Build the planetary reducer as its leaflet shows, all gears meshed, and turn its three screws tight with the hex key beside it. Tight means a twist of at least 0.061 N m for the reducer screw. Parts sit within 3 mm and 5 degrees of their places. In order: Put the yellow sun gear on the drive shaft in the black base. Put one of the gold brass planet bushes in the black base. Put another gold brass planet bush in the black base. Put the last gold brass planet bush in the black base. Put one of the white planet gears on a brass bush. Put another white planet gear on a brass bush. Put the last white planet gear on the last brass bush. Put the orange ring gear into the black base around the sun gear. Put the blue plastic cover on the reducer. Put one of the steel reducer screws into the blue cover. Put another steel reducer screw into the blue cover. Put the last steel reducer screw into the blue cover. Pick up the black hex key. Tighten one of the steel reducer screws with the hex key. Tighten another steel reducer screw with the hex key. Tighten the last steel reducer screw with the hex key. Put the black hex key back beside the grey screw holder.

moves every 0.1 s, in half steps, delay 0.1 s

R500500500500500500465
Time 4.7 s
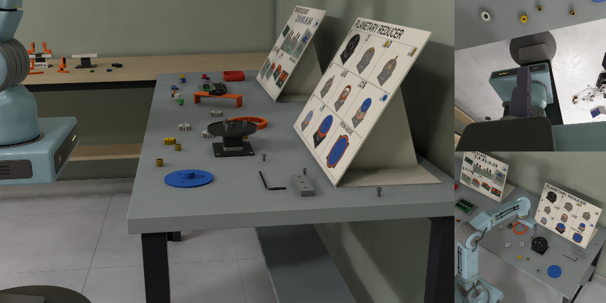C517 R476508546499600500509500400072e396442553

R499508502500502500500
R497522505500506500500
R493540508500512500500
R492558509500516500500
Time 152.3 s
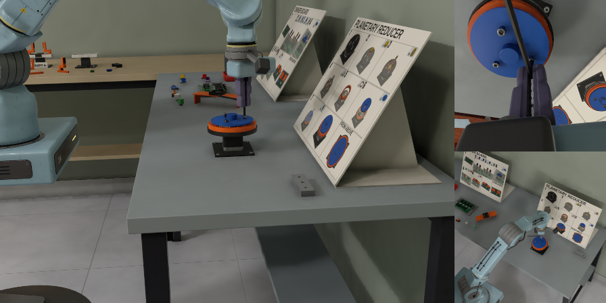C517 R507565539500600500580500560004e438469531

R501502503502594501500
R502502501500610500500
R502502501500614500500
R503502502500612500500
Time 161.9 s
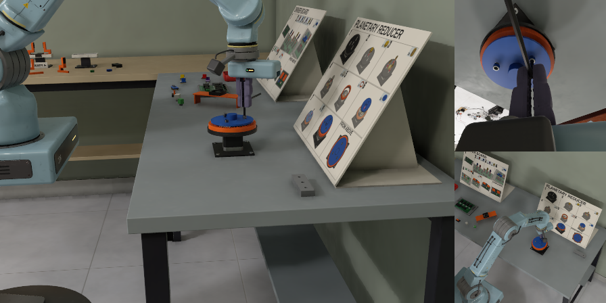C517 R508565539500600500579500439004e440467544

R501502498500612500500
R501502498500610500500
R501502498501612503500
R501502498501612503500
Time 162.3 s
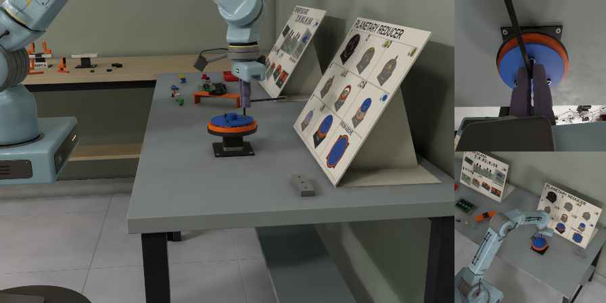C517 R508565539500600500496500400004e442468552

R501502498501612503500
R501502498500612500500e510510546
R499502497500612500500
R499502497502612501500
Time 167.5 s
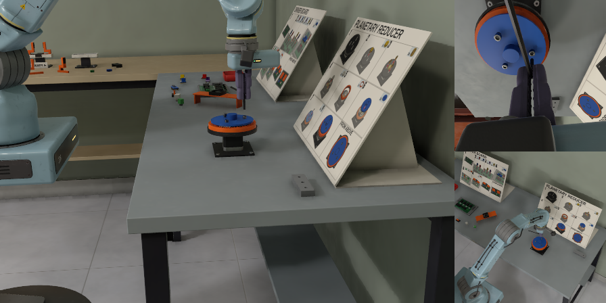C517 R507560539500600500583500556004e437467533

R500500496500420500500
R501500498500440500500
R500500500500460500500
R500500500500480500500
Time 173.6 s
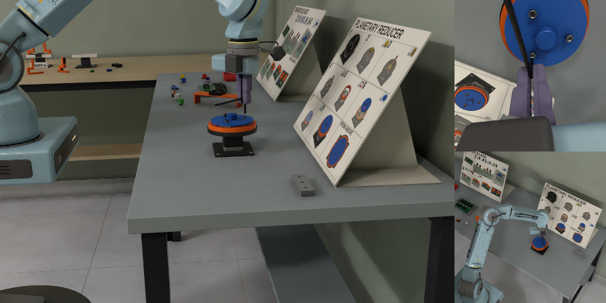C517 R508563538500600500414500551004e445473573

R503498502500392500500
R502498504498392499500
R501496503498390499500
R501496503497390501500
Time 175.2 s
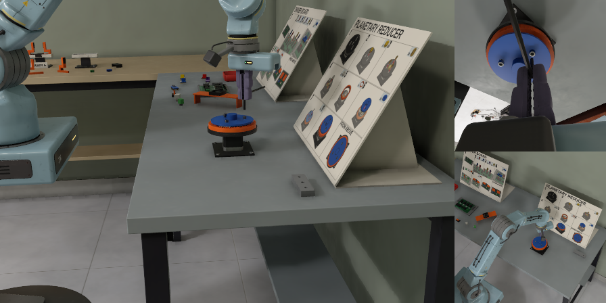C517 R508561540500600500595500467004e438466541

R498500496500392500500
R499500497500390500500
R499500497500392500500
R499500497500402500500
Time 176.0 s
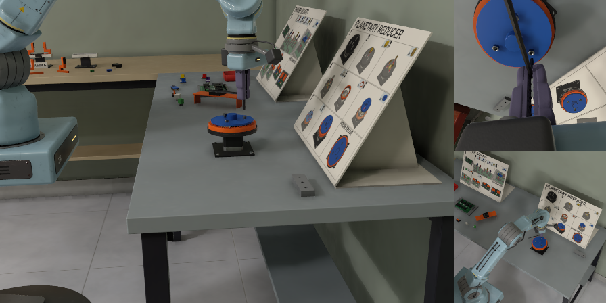C517 R507561539500600500548500588004e437468529

hold
hold
hold
R500512500
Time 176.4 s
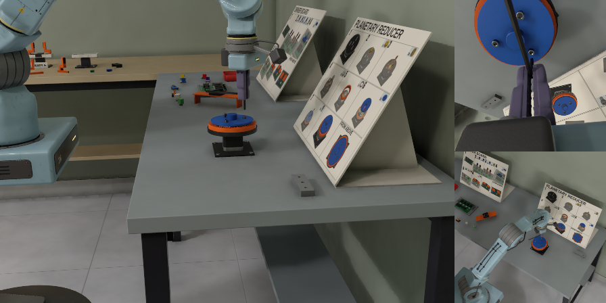C517 R507561539500600500545500589004e437468529

R500522500
R500522500
R499514502
R500508500
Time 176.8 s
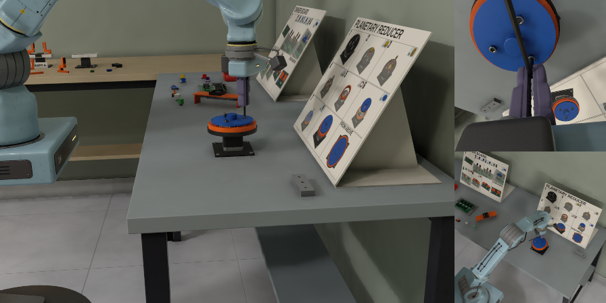C517 R507564539500600500546500589004e438469529

hold
hold
R500500500500498500500
hold
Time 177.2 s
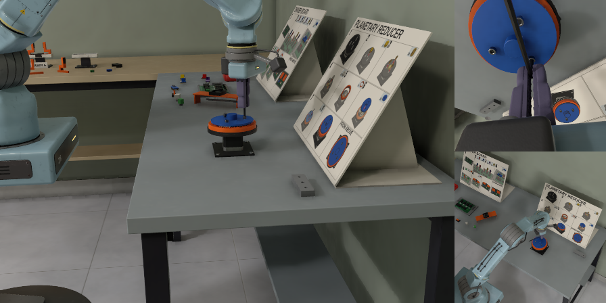C517 R507565539500600500545500589004e439470529

hold
R501502503500548500500
R501502503500596500500
R501502503500612500500
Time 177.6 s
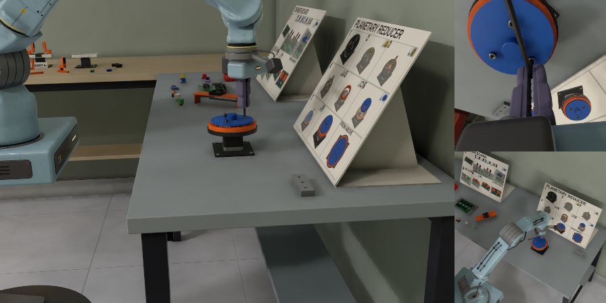C517 R507565539500600500573500568004e439469532

R501502503500612500500
R502502501500612500500
R502502501500612500500
R502502501500610500500
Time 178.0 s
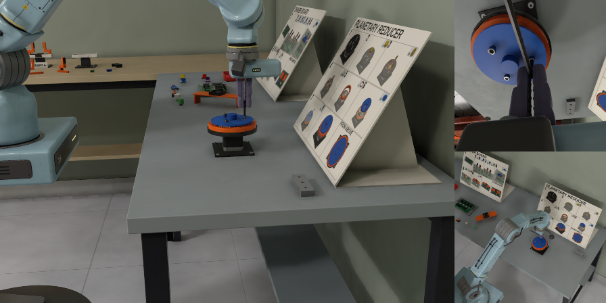C517 R507565539500600500599500490004e440468539

R502502501500612500500
R502502501500614500500
R503502499500610500500
R503502499500612500500
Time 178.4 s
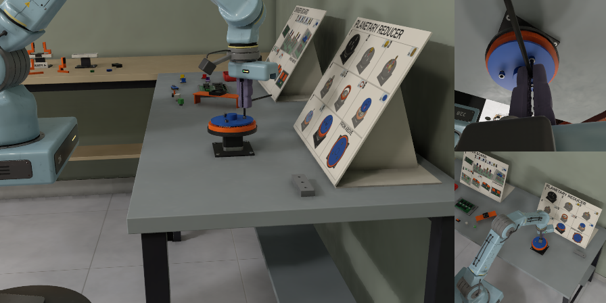C517 R508565539500600500558500418004e441467547

R503502499500612500500
R504502498502612501500e511508544
R504502498502612501500
R504502498500610500500
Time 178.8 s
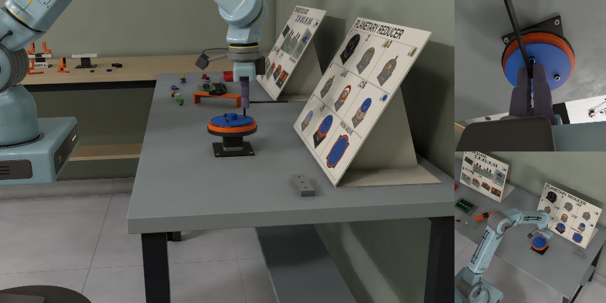C517 R508565539500600501476501403004e443469556

R502502497500612500500
R502502497500610500500
R500502496500612500500
R499502497500612500500
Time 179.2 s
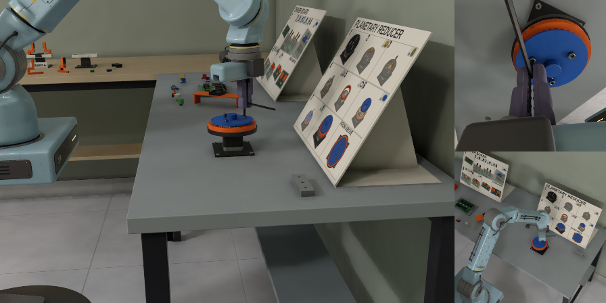C517 R508565538500600500411500455004e444471565

R499502497500612500500
R499502497500612500500
R499502497502610501500
R498502499501610498500
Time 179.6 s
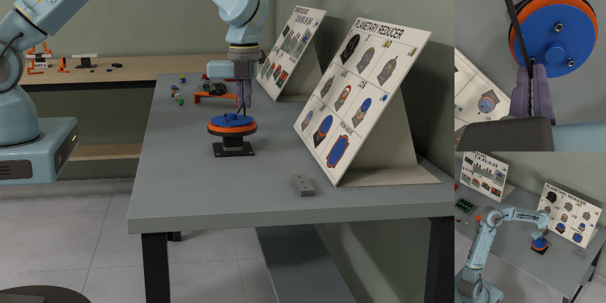C517 R508565538499600500407499537004e447475574

R498502499501612498500
R498502499500612500500
R497502501500612500500
R499502502500612500500e514542550
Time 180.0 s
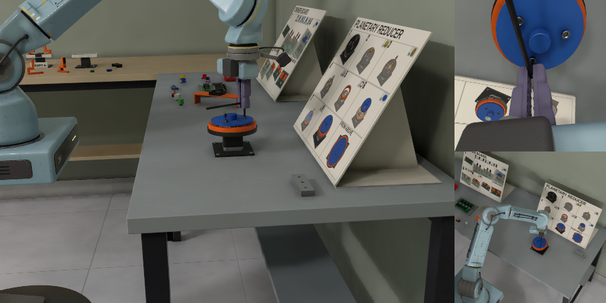C517 R507565538499600500467500595004e449481583

R499502502500608500500
R499502502500598500500
R500504500499580497500
R500504500498562499500
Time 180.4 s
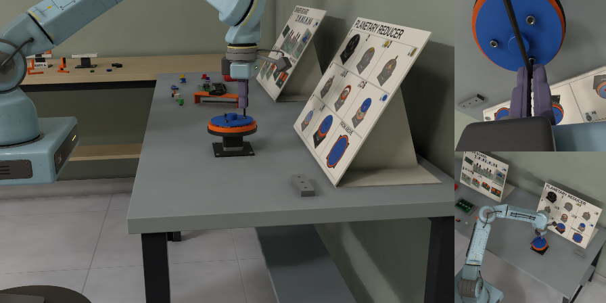C517 R507565539500600500544500590004e451490592

R500502500500542500500
R500502500500520500500
hold
R500500500500500500500
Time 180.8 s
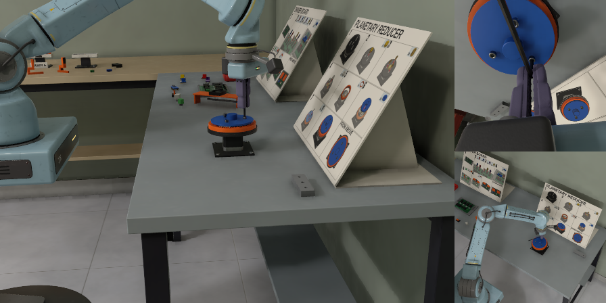C517 R507565539500600500555500583004e452492594

hold
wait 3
R500500500500472500500
R501498498500448500500
R501494498500460500500
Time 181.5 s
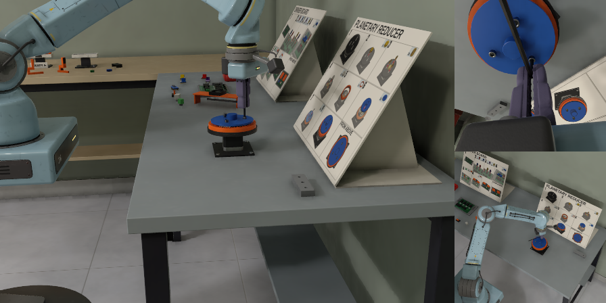C517 R507565539500600501543499590004e451489592

R500488500500480500500
R500490500500470500500
R500494500500442500500
R500494500500416500500
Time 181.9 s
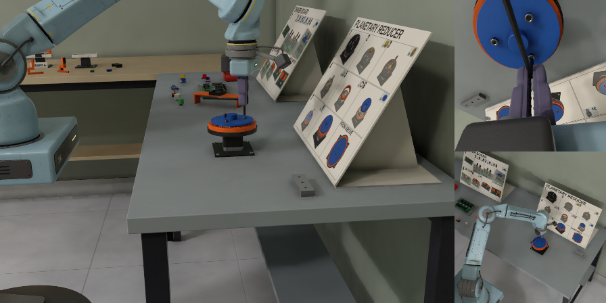C517 R507563538500600501517499599004e450485588

R500492500500396500500
R497492501498388499500
R495492501498388499500
R493492503499388502500
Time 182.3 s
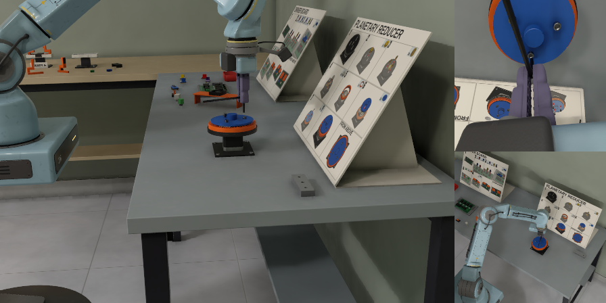C517 R507562539500600500433500574004e446475579

R493492503499386502500
R492494505500386500500
R492496505500388500500
R492496502497386501500
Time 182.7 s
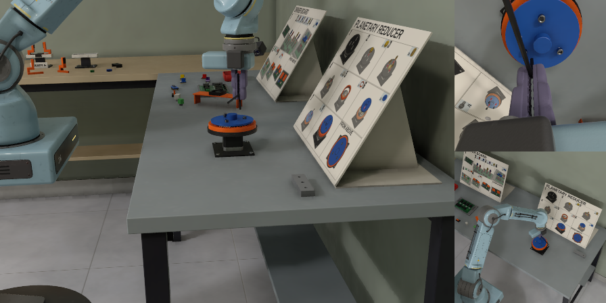C517 R505560539500600500400500507004e441468570

R491496504498388499500
R491496504500386500500
R491498504499386502500
R491498506499386502500
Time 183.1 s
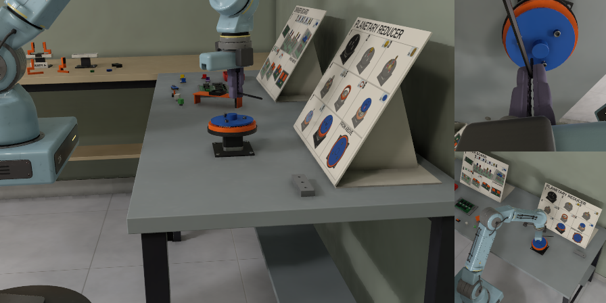C517 R503560540500600500430500429004e438464561

R491498506500388500500
R491498504500388500500
R491498504500384500500
R491498504500386500500
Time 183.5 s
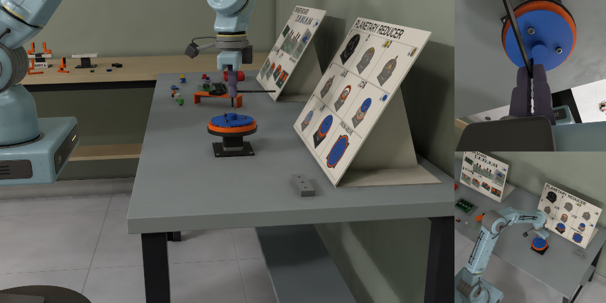C517 R501559541500600500509500400004e435462553

R491500504500388500500
R491500504500386500500e491494473
R491500504500384500500
R490500505500386500500
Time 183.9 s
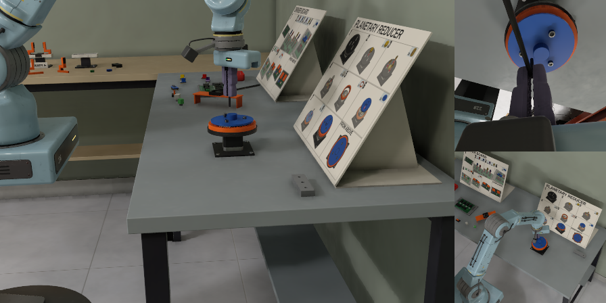C517 R499559542500600500582500443004e433460546

R491500504500388500500
R492502505501386498500
R492504505500388500500
R493504503500398500500
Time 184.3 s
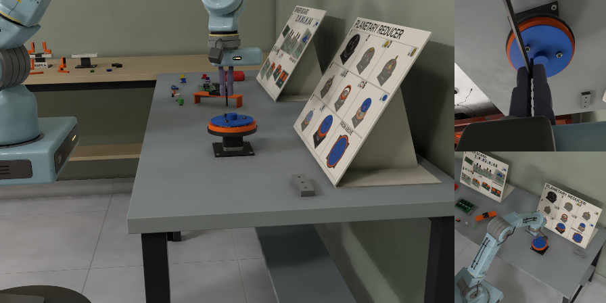C517 R497560543500600500593500536004e431460539

R495504501500414500500
R496504500500436500500
R499504502500458500500
R499502502500478500500
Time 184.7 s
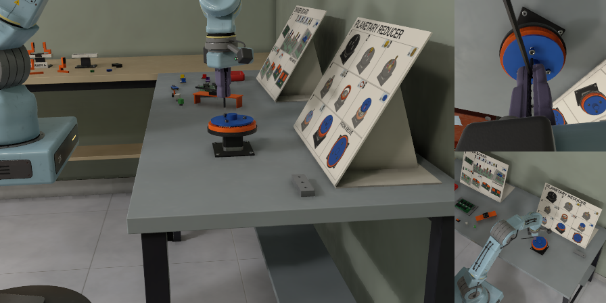C517 R496560544500600500567500575004e431461535

hold
hold
hold
R500510500500500500500
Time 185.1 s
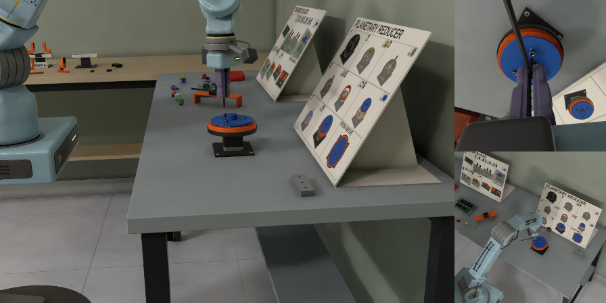C517 R496560544500600500562500578004e430461535

R500520500500498500500
R502522501
R500514500
R500508500
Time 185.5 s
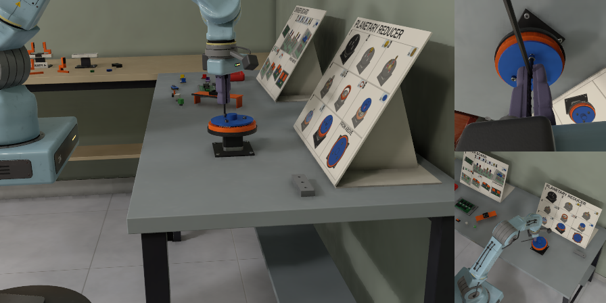C517 R497564544500600500561500579004e432462534

hold
hold
R499504502502548501500
R501504503502594501500
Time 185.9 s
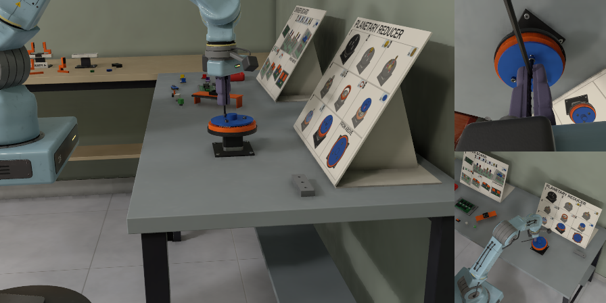C517 R496564544500600500572499570004e432462535

R501504503499614502500
R501504503499618502500
R501504503500618500500
R502504501500616500500
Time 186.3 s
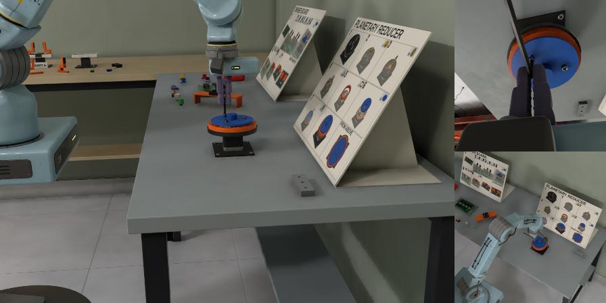C517 R497564544500600500600500490004e433461543

R502504501500618500500
R502504501500618500500
R502504501500618500500e509504547
R503504499502618501500
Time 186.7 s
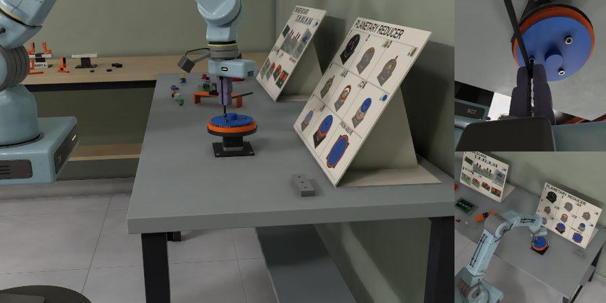C517 R497564544501600500555500416004e434461552

R503504499501618503500
R501504498501620503500
R501504498500618500500
R501504498500618500500
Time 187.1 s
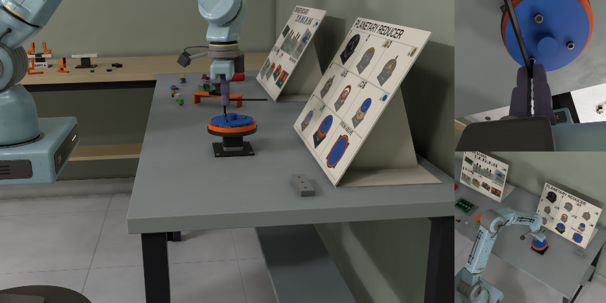C517 R498564544500600500470500405004e436462561

R501504498502618501500
R501504498502618501500
R499504497502620501500
R499504497500620500500
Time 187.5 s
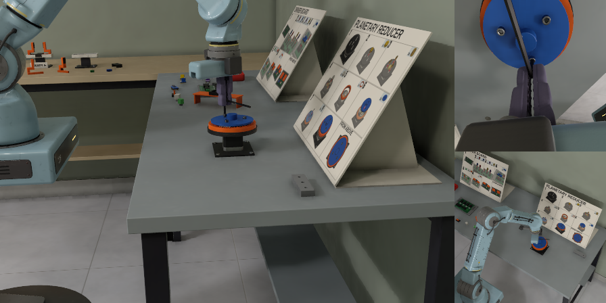C517 R498564543500600500407500464004e438465570

R499504497500618500500e512524554
R498504499500616500500
R498504499500620500500
R498504499500620500500
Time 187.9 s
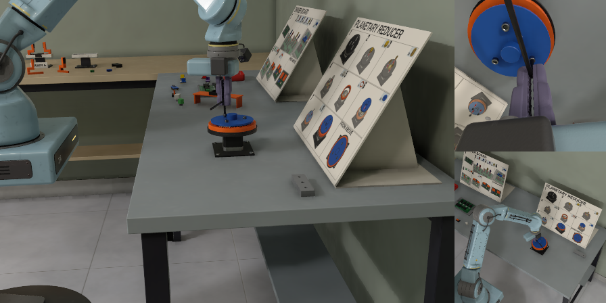C517 R497564543500600500413500550004e440470581

R498504499500620500500
R497504501501618498500
R497504501501618498500
R497504501500618500500
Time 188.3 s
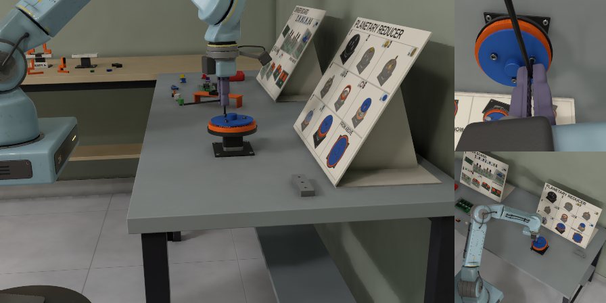C517 R497564543500600500495500600004e442478592

R499504502500606500500
R499504502500590500500
R499504502500566500500
R500504500498544499500
